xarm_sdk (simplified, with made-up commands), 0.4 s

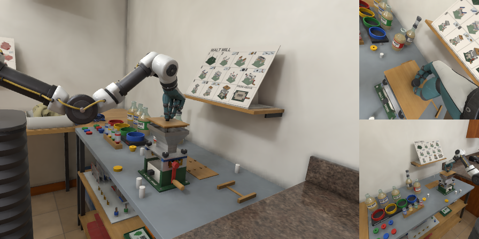R 639 -259 282, -4 4 -100, 87 50 -1, 15, tips 14 32 124, 24 65 125, 6 59 124, -10 43 56, -22 42 51. Base. Camera 142 -1021 471, 57 79 -22, 82 -57 8
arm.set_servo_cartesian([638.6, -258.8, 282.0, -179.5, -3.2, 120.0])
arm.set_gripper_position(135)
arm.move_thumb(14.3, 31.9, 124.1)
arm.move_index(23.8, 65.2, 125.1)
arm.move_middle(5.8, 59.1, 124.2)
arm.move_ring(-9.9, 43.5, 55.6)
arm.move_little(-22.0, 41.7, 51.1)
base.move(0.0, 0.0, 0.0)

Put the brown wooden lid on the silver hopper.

arm.set_servo_cartesian([639.9, -262.2, 271.9, -178.4, -7.0, 119.1])
arm.set_gripper_position(2)
arm.move_thumb(17.3, 50.1, 117.9)
arm.move_index(21.8, 53.2, 121.2)
arm.move_middle(5.7, 52.3, 121.2)
arm.move_ring(-10.0, 43.7, 55.4)
arm.move_little(-21.4, 41.4, 51.6)
base.move(-0.1, 0.0, 0.0)
